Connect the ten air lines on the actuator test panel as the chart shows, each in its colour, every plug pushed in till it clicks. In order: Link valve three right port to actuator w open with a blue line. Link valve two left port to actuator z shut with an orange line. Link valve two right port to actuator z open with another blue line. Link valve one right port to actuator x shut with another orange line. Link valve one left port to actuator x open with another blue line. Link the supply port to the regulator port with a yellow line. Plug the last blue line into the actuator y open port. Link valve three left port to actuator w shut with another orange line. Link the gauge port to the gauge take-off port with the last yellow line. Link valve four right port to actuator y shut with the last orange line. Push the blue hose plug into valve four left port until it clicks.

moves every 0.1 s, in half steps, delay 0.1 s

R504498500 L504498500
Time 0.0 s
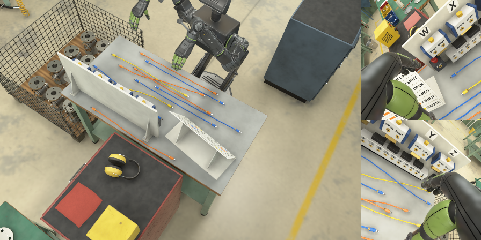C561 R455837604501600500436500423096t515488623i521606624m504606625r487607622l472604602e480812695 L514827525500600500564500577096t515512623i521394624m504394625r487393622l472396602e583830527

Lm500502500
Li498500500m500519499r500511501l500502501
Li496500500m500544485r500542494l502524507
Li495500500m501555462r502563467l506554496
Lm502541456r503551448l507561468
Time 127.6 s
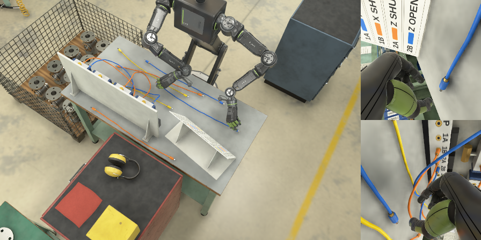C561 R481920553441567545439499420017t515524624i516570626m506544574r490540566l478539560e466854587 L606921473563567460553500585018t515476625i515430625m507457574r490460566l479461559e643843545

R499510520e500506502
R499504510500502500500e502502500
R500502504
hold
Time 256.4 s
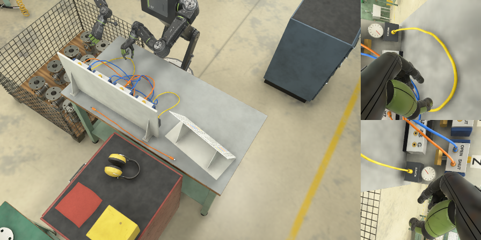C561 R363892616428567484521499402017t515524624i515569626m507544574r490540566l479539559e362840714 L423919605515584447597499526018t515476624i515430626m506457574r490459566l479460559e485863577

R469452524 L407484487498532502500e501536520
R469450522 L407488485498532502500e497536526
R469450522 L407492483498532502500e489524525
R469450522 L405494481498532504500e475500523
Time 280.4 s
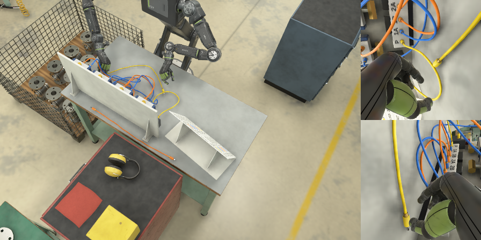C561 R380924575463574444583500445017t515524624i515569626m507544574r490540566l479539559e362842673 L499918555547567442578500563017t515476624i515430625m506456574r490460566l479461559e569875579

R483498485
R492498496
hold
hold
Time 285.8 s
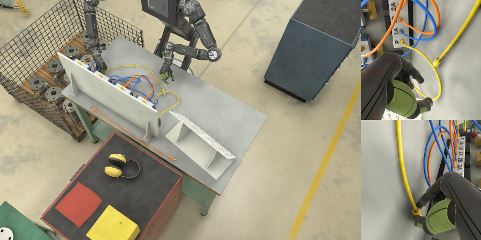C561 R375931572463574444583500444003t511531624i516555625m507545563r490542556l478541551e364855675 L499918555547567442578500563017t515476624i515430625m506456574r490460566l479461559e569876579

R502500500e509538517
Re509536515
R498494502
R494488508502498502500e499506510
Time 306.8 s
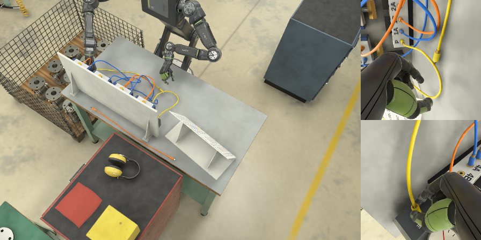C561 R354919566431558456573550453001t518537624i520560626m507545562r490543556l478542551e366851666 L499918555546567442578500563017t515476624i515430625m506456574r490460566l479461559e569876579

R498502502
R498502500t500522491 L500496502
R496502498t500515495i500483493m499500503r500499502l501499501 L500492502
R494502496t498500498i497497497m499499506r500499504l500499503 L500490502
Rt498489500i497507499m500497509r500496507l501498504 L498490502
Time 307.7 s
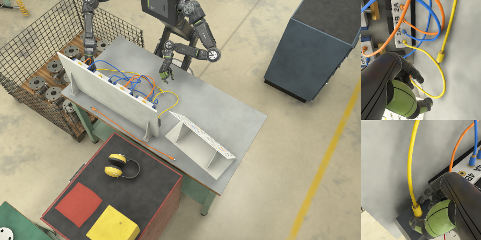C561 R355918566432561459573550454018t515524624i515570626m506543573r490540565l479539560e366850666 L498915556547567442578500563017t515476624i515430625m506456574r490460566l479461559e568875578

R536464544517506481500i500499500l500501500 L494488504
R527474560507506478500l500500499 L490490501
R514492571493504476500i500499500l500500498 L488492501
R513520561481504473500 L486492501
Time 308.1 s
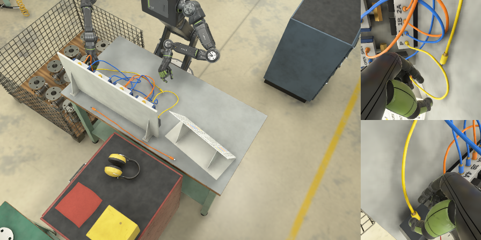C561 R361914577440572466578543455018t515524624i515570625m507543574r490540566l478539561e363845671 L497913556546567442578500563017t515476624i515430625m506456574r490460566l479461559e566876578

R520540535476504473500 L484494501
R532552498474502472500 L484496499
R542548466471502474500 L484500497500498500500e478504493
R547538453473504476500 L482502497
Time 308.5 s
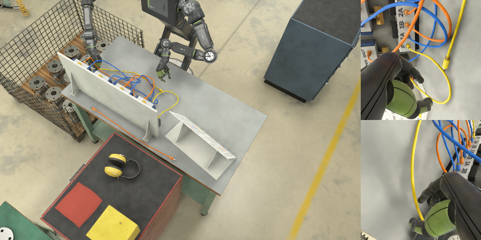C561 R366922581454576454583518447017t515524624i515570625m507543574r490540566l478539560e362851683 L493912556547567442578500563017t515476624i515430625m506456574r490460566l479461559e563878577

R547522457479502481500 L478502497
R549498485487500487500 L478504499498498500500
R555476515492500494500 L480506499
R566476542t500501500e496504538 L482508501500498500500
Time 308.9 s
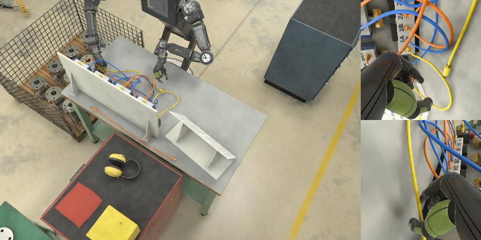C561 R377925574463575445583500445018t515523624i515570625m507543574r490540566l478539560e364859680 L488914554548567443577500564017t515476624i515430625m506456574r490460566l479461559e557880576

R571484556 L484510499
R572486568 L486512497
R570478574 L488512495500498502500
R552464575498508502500 L490512495
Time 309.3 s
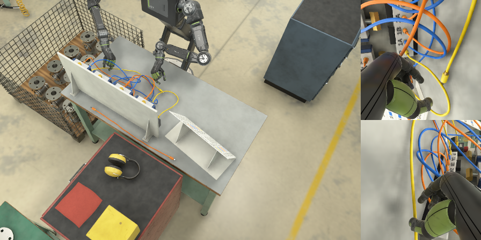C561 R391922587463575444583500445017t515524624i515570625m507543574r490540566l478539560e364862692 L485916554549567444576500565017t515476624i515430625m506456574r490460566l479461559e553882576

R526450570498516502500e516522577 L492512494
R493446560498524504500e518518571 L496512494
R463452552498532504500e518512563 L498512492500498500500
R443462545498538504500e519510553 L499512490
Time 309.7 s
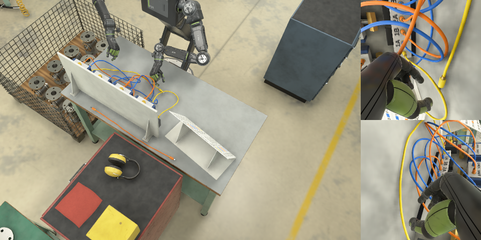C561 R394912601455573449575500434017t515524624i515570625m507543574r490540566l478539560e367866708 L483919552549567444575500566017t515476624i515430625m506456574r490460566l479461559e552883576

R436472538498540504500e519512545 L499510488
R434474534498538506500e520514537 L501508490
R434472532498538506500e520518531 L503508490500498500500
R434470532496538506500e521520525 L504508492
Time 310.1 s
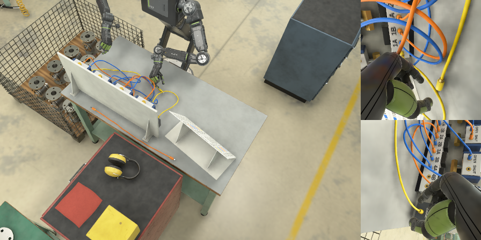C561 R379906610440571463553501415017t515524624i515570625m507543574r490540566l478539560e371868718 L483922550549567445575500567017t515476624i515430625m506456574r490460566l479461559e551883576

R436470534496538506500e525528519 L502506492
R442478535498536506500e527534516 L502504492
R450486531500532506500e531542510 L502502492
R465494522500522504500e532544504 L504502494
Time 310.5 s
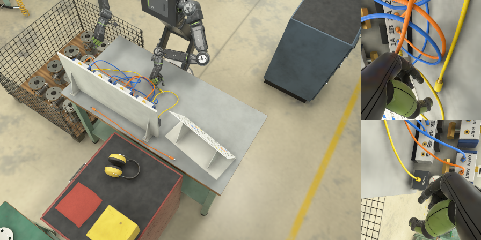C561 R365900617430568479529500404017t515524624i515570625m507543574r490540566l478539560e376873724 L483923548550567445574500567017t515476624i515430625m506456574r490460566l479461559e552883576

R481502513500512502500e528538500
R494502506e518526499 L502500500
R500500502e508512498
Re502502498
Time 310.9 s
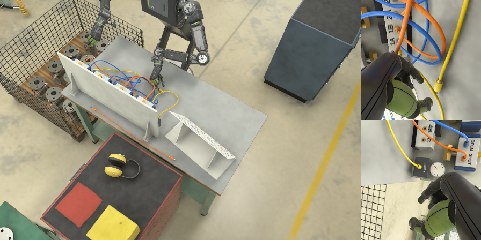C561 R360901620428567484521500402017t515524624i515570625m507543574r490540566l478539560e381881724 L483924547550567445574500567017t515476624i515430625m506456574r490460566l479461559e552883576

L502498500
hold
hold
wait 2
Re506510496
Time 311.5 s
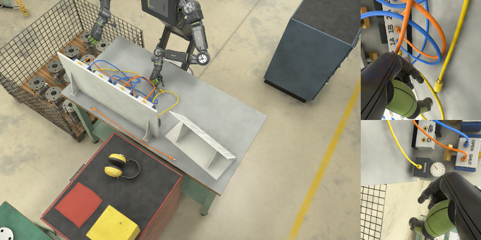C561 R360901620428567484521500402017t515524624i515570625m507543574r490540566l478539560e382881724 L483924547550567445574500567017t515476624i515430625m506456574r490460566l479461559e552883576

hold
R504498500
hold
L502500500500498500500
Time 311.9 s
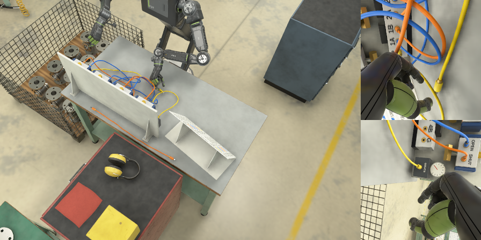C561 R361901620428567484521500402017t515524624i515570625m507543574r490540566l478539560e382882724 L483924547550567445574500567017t515476624i515430625m506456574r490460566l479461559e552883576

L498504500500492500500
L496512502500484500500
L496518502500482500500
L496520500500486500500
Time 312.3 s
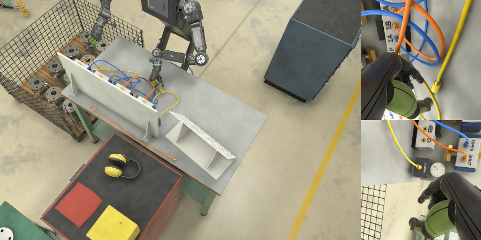C561 R361901620428567484521500402017t515524624i515570625m507543574r490540566l478539560e382882724 L483926547554567449569500573017t515476624i515430625m506456574r490460566l479461559e549885577

L498522500
L502520502
L504516502
L502510500
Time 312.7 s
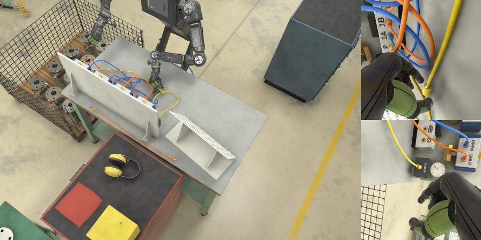C561 R361901620428567484521500402017t515524624i515570625m507543574r490540566l478539560e382882724 L482931547556567451565500576017t515476624i515430625m506456574r490460566l479461559e546888579

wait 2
L502500502t500498500i500502500
Lt500496500i500504500
hold
Lt501496500i500505500
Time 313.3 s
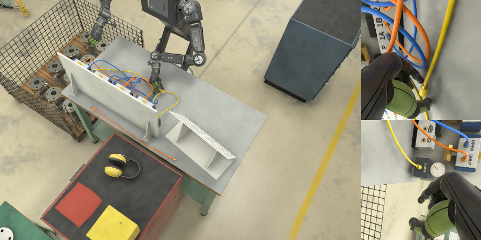C561 R361901620428567484521500402017t515524624i515570625m507543574r490540566l478539560e382882724 L482932547556567451566500576016t514474624i515431625m506456574r490460566l479461559e546888579

Lt501496500i501505500
Lt501496500i501505500
Lt501496500i501506500
Lt500496500i500506500
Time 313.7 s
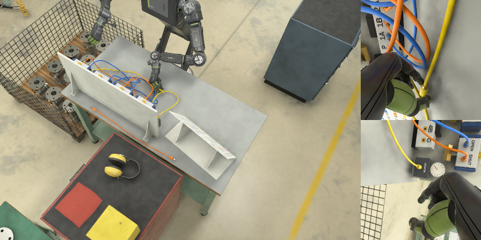C561 R361901620428567484521500402017t515524624i515570625m507543574r490540566l478539560e382882724 L482932547556567451566500576009t515470624i515435626m506456574r490460566l479461559e546888579

Lt500496500i501507499
Lt500496500i501508499
Lt501500500i500504499
Lt500495499i501508498r500500499
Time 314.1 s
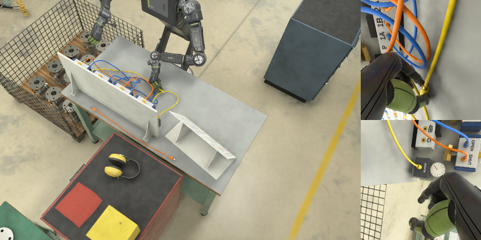C561 R361901620428567484521500402017t515524624i515570625m507543574r490540566l478539560e382882724 L482932547556567451566500575004t515467625i515439626m506456574r490460566l479461559e546888579

Lt501490497i502513496m500500497r500500497l500500498
Lt501487496i502515495l501500497
Lm500500497r500500497
Lm500500497r500500497l501499497
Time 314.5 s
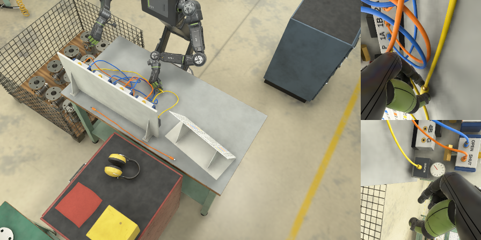C561 R361901620428567484521500402017t515524624i515570625m507543574r490540566l478539560e382882724 L482931547556567451566500575002t515466624i516441626m506456572r490460564l479461558e546888579

Lm500500497
Lm500500497r500500497l500500498
Lm500500497r500499497l500500498
Lt501488496m500500497l500500498
L504492500500502500500t502482493i504521492m500500497r500499498l500499498
L506482502500508500500t502480493i504522491m500500497r500499498
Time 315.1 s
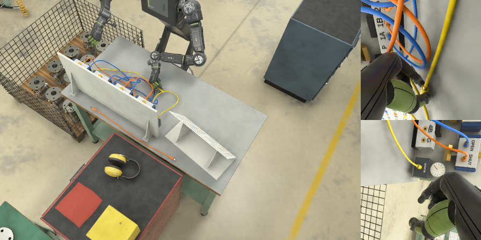C561 R361901620428567484521500402017t515524624i515570625m507543574r490540566l478539560e382882724 L482931547556567451566500575002t515466624i516441626m507456566r490459559l479460553e546888579

L508460508500514500500t502484494i503518493l500499499
L509442521500518500500t501490497i501512496m500499498r500499498l500499499e527470483
L522432531500516500500t501491497i502511496l500499499
L540432536500512500500t501490497r499499499
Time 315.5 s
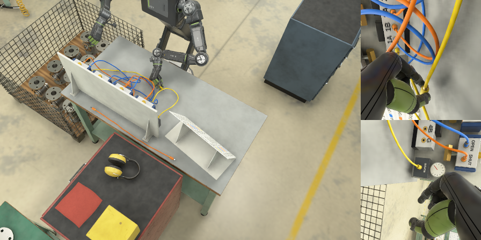C561 R361901620428567484521500402017t515524624i515570625m507543574r490540566l478539560e382882724 L483924549551567446572500569002t515466624i516442626m507456563r490458557l478459552e551884577

L556454531500510500500t501488496i502513495
L569482522500510500500t501485496i502515495
L555502515502514498500t501485495i502516494
L527510514502520498500t500490498i501511497
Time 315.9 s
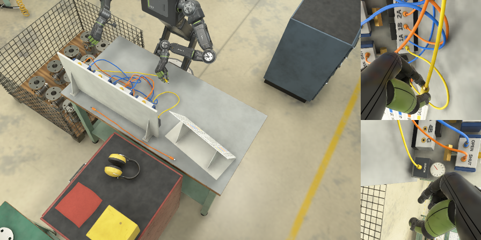C561 R361901620428567484521500402017t515524624i515570625m507543574r490540566l478539560e383882724 L494915556546567442578501562003t515466624i517442626m507455563r489457556l478458551e564877577

L503508516502528498500i501512496
L491502518504534498500t500489497i502515495
L485496519504538498500t500487496i503518494
L483494519504538498500t500485495i504520493
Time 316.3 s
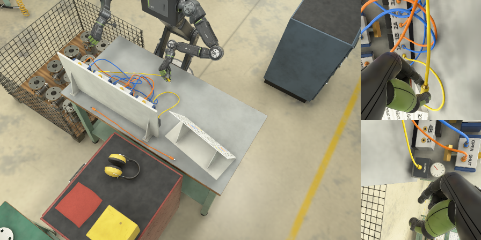C561 R361901620428567484521500402017t515524624i515570625m507543574r490540566l478539560e383882724 L495916559535568435589498546003t516465625i515440626m507455563r489457556l478458551e572871579

L483496519504538498500t500483494i504521492
L483498519506538498500t500481493i503523490
L475500525504534498500i502523490
L462500534504528500500e487500489
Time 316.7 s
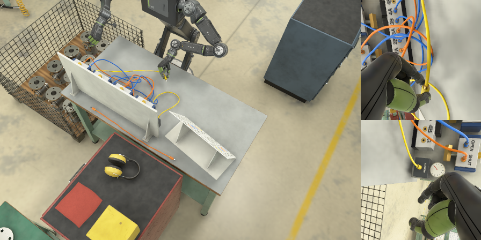C561 R361901620428567484521500402017t515524624i515570625m507543574r490540566l478539560e383882724 L491916563517570430598495519002t516465624i520441627m507455563r489457556l478458551e578865579

L443496545502522500500t503485494i498518492
L429494556502518498500t503490497i502512496
L418490565502516496500t503491497i502511496
L416482565500516496500
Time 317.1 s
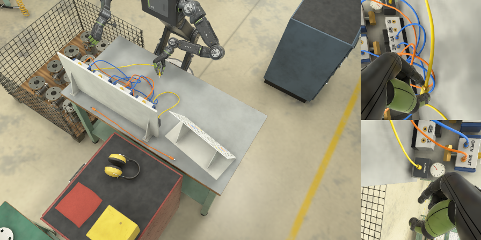C561 R361901620427567484521500402017t515524624i515570625m507543574r490540566l478539560e383882724 L479916572506571430600494502003t515466624i518442626m507455563r489457556l478458551e570871577

L416474561500516498500t501490497
L417468557500518498500e389534488
L413460545500518498500e385516485
L412454529500516496500
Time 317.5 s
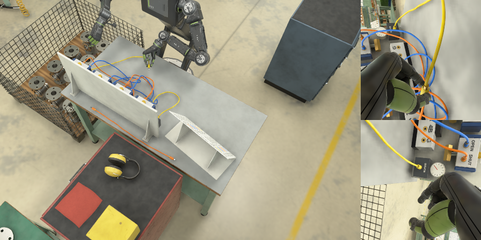C561 R361901620428567484521500402017t515524624i515570625m507543574r490540566l478539560e382882724 L460911584499571430599492490003t516467624i516442626m507455563r489457556l478458551e547882574

L413452507502516496500
L413454487502518498500
L416462465500518498500t500488497i502512496
L419472447500518498500t500486496i502514495
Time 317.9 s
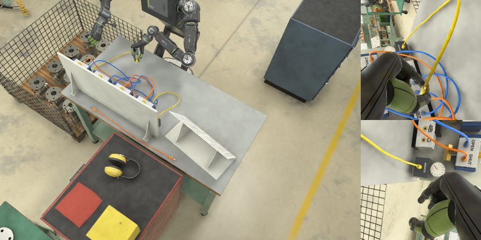C561 R360901620428567484521500402017t515524624i515570625m507543574r490540566l478539560e382882724 L440902586492572431597489477003t516467624i516442626m507455563r489457556l478458551e526880570

L419484437502516498500t501484495i502516494
L420496435502516498500t501482494i502518493
L417506437500518498500t502480493i503520492
L415516443500518500500t503479492i504521491
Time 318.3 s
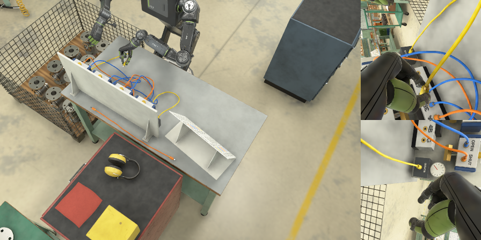C561 R361901620428567484521500402017t515524624i515570625m507543574r490540566l478539560e383882724 L422898574486572432593486466003t515466624i516442626m507455563r489457556l478458551e517872567

L413524451500516500500
L410530457500516498500
L410534467500518498500t503480493
L409534475500518500500
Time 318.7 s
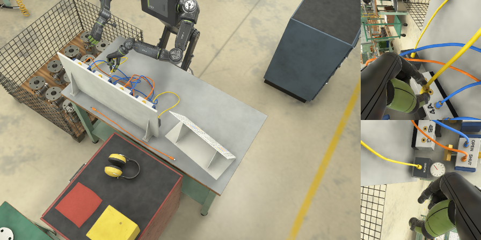C561 R361901620428567484521500402017t515524624i515570625m507543574r490540566l478539560e383882724 L402903563480573435588484455002t514465624i520442626m507455563r489457556l478458551e505869568

L421532482500514500500
L435528488500510500500
L456522494500506500500
L476512497
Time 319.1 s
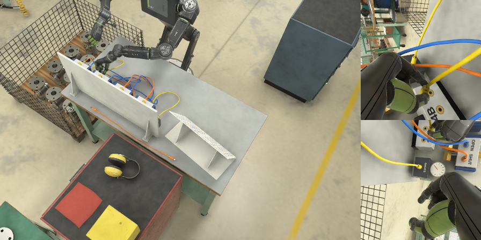C561 R360901620428567484521500402017t515524624i515570625m507543574r490540566l478539560e383882724 L384910559474574438582483446001t513465624i520442626m507455563r489457556l478458551e490866575

L492504500
hold
L502500500
hold
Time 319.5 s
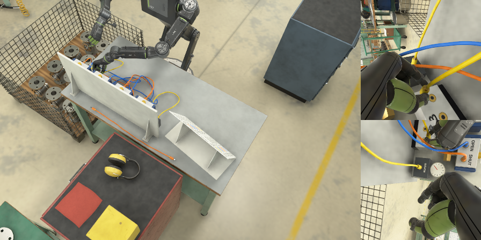C561 R361901620428567484521500402017t515524624i515570625m507543574r490540566l478539560e383882724 L380912558473574438582484445001t513465624i520442626m507455563r489457556l478458551e487865577

hold
L500506500496494500500
L500516498494488502500e491504510
L500526496492480504500e489504511
